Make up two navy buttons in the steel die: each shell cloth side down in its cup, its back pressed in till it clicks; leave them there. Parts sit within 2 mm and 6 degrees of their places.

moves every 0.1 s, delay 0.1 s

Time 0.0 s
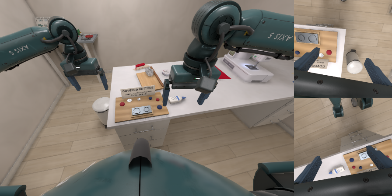C545 R526560307499600500400499495110e600516297 L436569335500600499400500494110e382529285

hold
B504498502
B514491508
B527483517
B540476524
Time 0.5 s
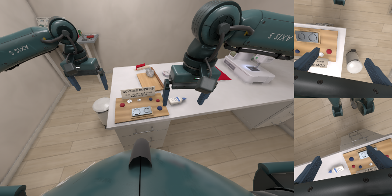C545 R526560308499600501400499495110e601516298 L436569335500600500400500494110e382529286

B547471528
B550470530
B548471529
B542475525
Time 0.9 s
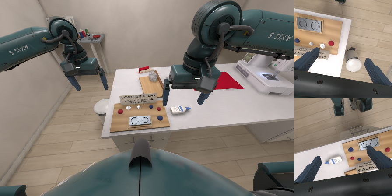C545 R526560307499600500400499495110e600516297 L436569335500600499400500494110e382529285

B530481518
B517490510
hold
hold
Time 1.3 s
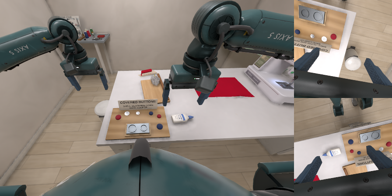C545 R526560307499600500400499495110e600516297 L436569335500600499400500494110e382529285

hold
hold
hold
hold
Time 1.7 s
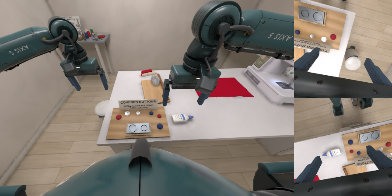C545 R526560307499600500400499495110e600516297 L436569335500600499400500494110e382529285

hold
R499504501500504500460 L502501499500499496500
R498510503500509500460 L506503499499498491500
R496523506500518500460 L513508497497497482500
R494536510500527500460 L520512495496496473460
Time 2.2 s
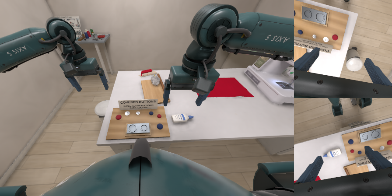C545 R526563308499600500400499504093e600517298 L437570334508600498401508492110e380531283

R492546512500533500464 L525515494496495468460
R491552514500534500500 L527515493496494466460
R491554515500535500500e490521511 L528515493496494466460
R491555515500535500500e488522511 L527515493496494466464
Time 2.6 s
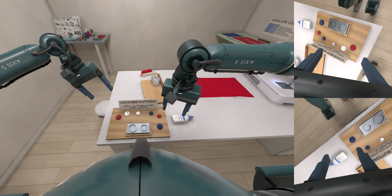C545 R523583313500600500412500548057e596526303 L448576332551586495415550483086e374542274

R490554515500535500500e486524511 L527514493496494466500
R490555515500535500500e487527510 L526513494496494466500
R490554515501534500500 L524512495496494466500e498529483
R491553514501534500500 L523511495496494466500e502531485
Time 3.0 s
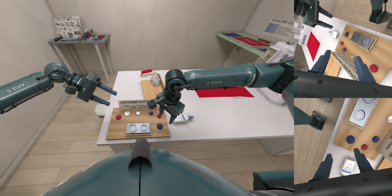C545 R519605320500600500447501585053e590536307 L459581329586551498450582474054e372553266

R492547513501533501500 L520510495496494467500
R493539511500530501500 L517508496496495469500e512544486
R495525508500521500500 L511505498497496477500e513539488
R498512504500512500500 L506502498499497486500e510527491
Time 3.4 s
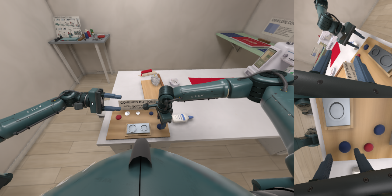C545 R516624324500600500488500599053e585546309 L467586327600508504493594466054e376570261

R499504501 L503500499500499494500e504511496
L501500499
hold
L500501500500500500500
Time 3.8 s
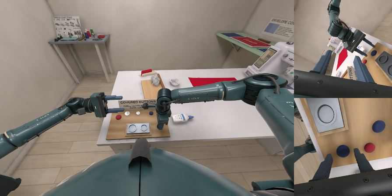C545 R515626325500600500495500600053e585547309 L468586327600500505502594466054e377572260

hold
L500500500
R501500500
R501502500
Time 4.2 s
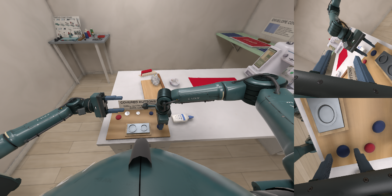C545 R515626325500600500495500600053e585547309 L468586327600500505502594466054e377572260

R502506500
R503512500
R503514499
R502514499
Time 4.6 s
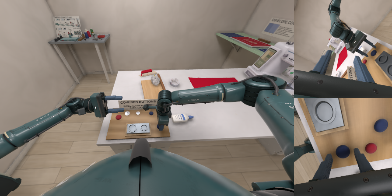C545 R516630325500600500495500600053e585549308 L468586327600500505502594466054e377572260

R500510500
hold
R500501501500500500482
hold
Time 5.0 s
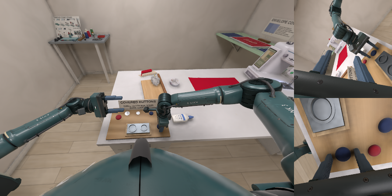C545 R517633325500600500494500600050e584550308 L468586327600500505502594466054e377572260

R500500500
hold
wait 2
R500499500500500500496
R499497500
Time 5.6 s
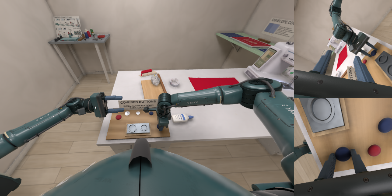C545 R516633325500600500494500600038e584550308 L468586327600500505502594466054e377572260

R495490500499502506500
R488481500496503516500
R481473500494504526500
R475468500492505532500
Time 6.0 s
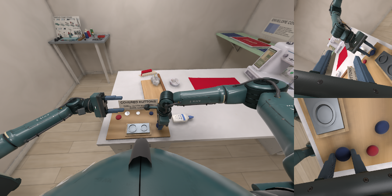C545 R513627325485599497497503600037e591550305 L468586327600500505502594466054e377572260

R471465501492506534500
R470463501492507535500
R470462502492507536500 L501500500
R471461502491506536500 L504500500
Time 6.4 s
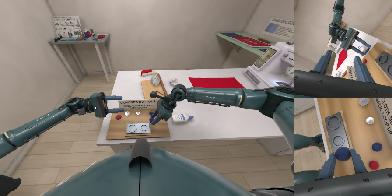C545 R502613325440580490502514599037e601556296 L468586327600500505502594466054e377572260

R472461503491506536500 L509500500e506509500
R473460504492506536500 L514500500e509514501
R475460504492507536500 L518501500e511516502
R477462503492506535500 L518500501e512515502
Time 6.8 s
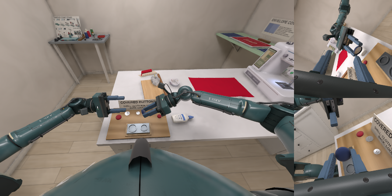C545 R490597327409539490500526597037e602569289 L472586327600500505502594466054e380577260

R483469503493505530500 L515500501e511513501
R489480502495504521500 L509500501e508509500
R495490501497502512500 L504500500e504506499
L501500500e501503499
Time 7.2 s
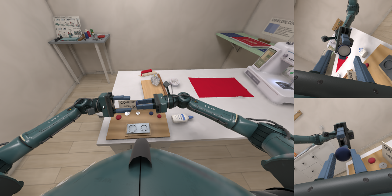C545 R484586328400503495496534594037e597581283 L477586327600500505502594466054e383581261

Le500501500
hold
R499500499500500500500
hold
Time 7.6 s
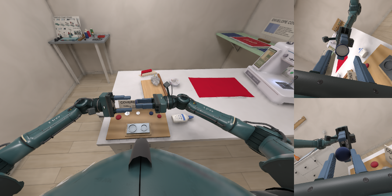C545 R484585328400500495495534594037e597582283 L478586327600500505502594466054e383581261

hold
hold
hold
R500500499
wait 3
L502499499
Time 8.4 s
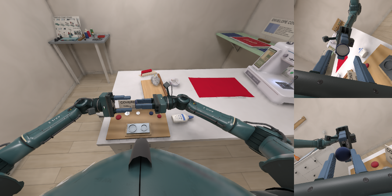C545 R484585327400500495495534594037e597582283 L478586327600500505502594466054e383581261

L504498498
L508497497
L512497498
L513498499
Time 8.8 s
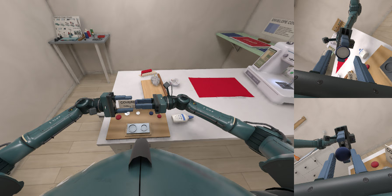C545 R484585327400500495495534594037e597582283 L481585326600500505502594466054e384582261

L511500500
hold
L502500500499500500480
hold
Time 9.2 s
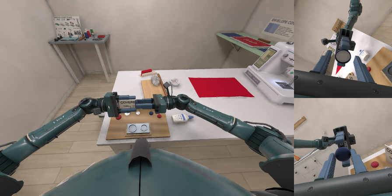C545 R484585327400500495495534594037e597582283 L483585326600500505502594466050e385582263

L500500500500500500500
hold
R500501500500500500510
hold
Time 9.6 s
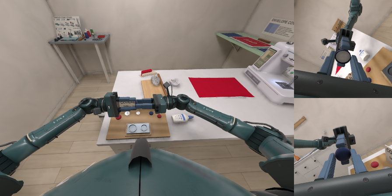C545 R484585327400500495495534594041e597582283 L483585326600500505502594466037e385582263

L500500500500500500496
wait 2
R503500500
R509500500
R522499500 L500502499500500503500
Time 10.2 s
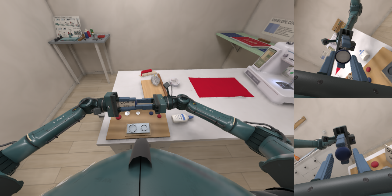C545 R485586327400500495495534594047e598582282 L483585326600500505502594466037e385582263

R535499500 L500506498501501508500
R548499499 L500513497503503518500
R556499497 L499521496504505526500
R558497495 L498527495504506532500
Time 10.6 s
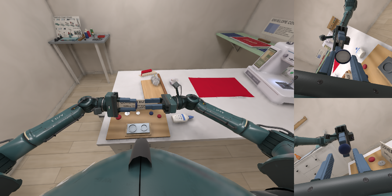C545 R501585327400501495496534594047e608578274 L484588325598517502484594468037e382575267

R554496494e527479476 L496530494504506534500
R542497495e520482483 L495531494504505534500
R528498497 L494531494504505534500
R513500498 L493530494504506534500
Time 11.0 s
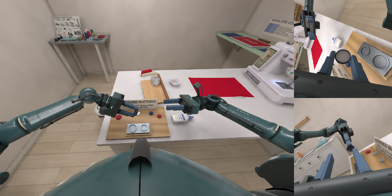C545 R521584325400501495495534594047e617570266 L482601323580560497441577476037e382564277

R505500500 L493528495505506534500
L492528495505506534500
L492527495504505534500
L491524496504505534500e534486533
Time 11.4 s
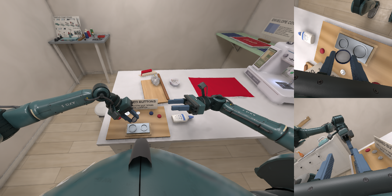C545 R523584325400501495495534594047e618570265 L479613321541591497410541487037e391559289

L491520498504505531500e536488530
L493513499503504523500e529493521
L496507499502502514500
L498502499501501506500
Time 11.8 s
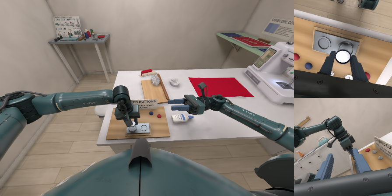C545 R523584325400501495495534594047e617570265 L475620320504600500400504493037e403556298

hold
hold
L501500500500500500500
hold
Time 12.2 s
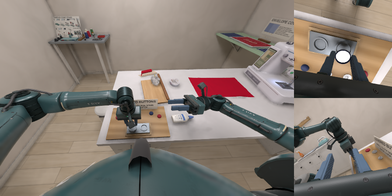C545 R523584325400501495495534594047e618570265 L475620320501600500400501494037e403555299

hold
L500501499
L500504498
L500509497
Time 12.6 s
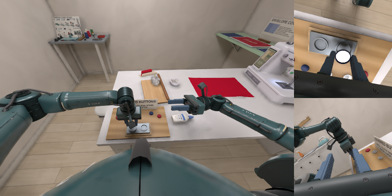C545 R523584325400501495495534594047e618570265 L475621319500600500400500494037e404556299

L500512497
L500514498
L500514499
L500510500
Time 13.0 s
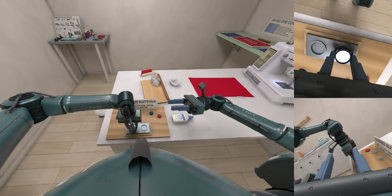C545 R523584325400501495495534594047e618570265 L475626318500600500400500494037e404558298

L500506501
hold
hold
hold
L500501500500500500510
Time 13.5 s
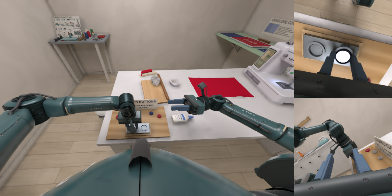C545 R523584325400501495495534594047e618570265 L475627319500600500400500494037e404559298

L500501500500500500508
hold
hold
L499498500
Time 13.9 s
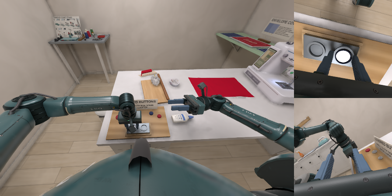C545 R523584325400501495495534594047e618570265 L475627319500600500400500494045e404559298

L499494500
L498487503
L497481509500501500500
L491482523500503500468
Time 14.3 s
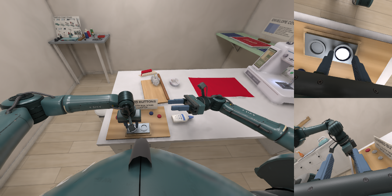C545 R523584325400501495495534594047e618570265 L475623320500600500400500495045e403557298

L483490540500504500500
L477498552500505500500
L476504555500505500500
L481506546500504500500
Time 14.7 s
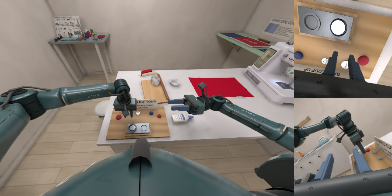C545 R523584325400501495495534594047e618570265 L466621339500600500400500501017e404553299

L487507530500503500500
L494505515
hold
hold
